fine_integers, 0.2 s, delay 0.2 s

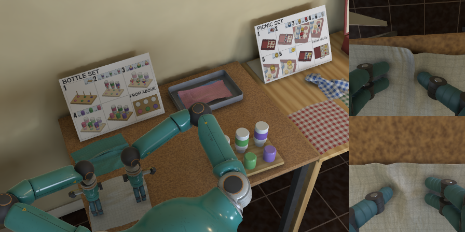R 390 17 17, -1 -1 -100, -99 14 0, 41, tips 0 -27 146, 12 31 147, -12 31 147. L 411 188 16, -1 1 -100, 99 -16 -1, 35, tips 0 22 143, 12 -30 145, -12 -30 146. Base. Camera -505 199 1405, 63 -26 -73, -43 -90 -6
38998,1696,1715,20587,-23629,11,4081,0,-2710,14602,1151,3097,14670,-1152,3065,14657,41123,18850,1585,-23790,-20321,47,3541,0,2222,14294,1152,-3014,14549,-1152,-3044,14552,0,0,0

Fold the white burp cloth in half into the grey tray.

39251,1658,1126,20564,-23670,115,3227,0,-1968,14507,1152,3002,14664,-1152,2978,14658,41459,18845,1027,-23842,-20421,-30,0,0,-767,13204,1151,250,13720,-1151,399,13696,0,0,-1
